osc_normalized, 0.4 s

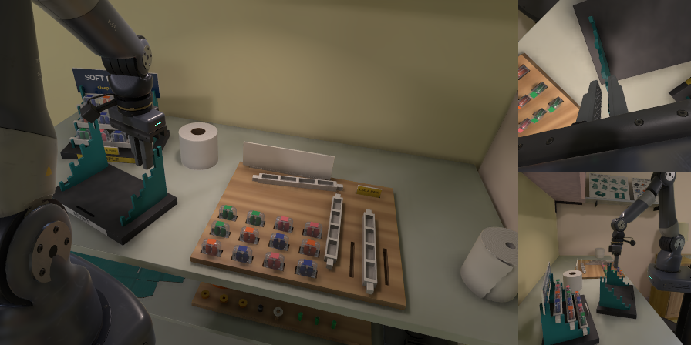R 393 146 890, 0 0 -100, 3 100 0, 13. Base. Camera -40 -365 1320, 72 39 -58, 50 -86 5

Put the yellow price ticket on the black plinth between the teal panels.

[0.116, -0.145, 0.381, 0.001, -0.022, -0.078, 0.70, 0.000, 0.000, 0.000]
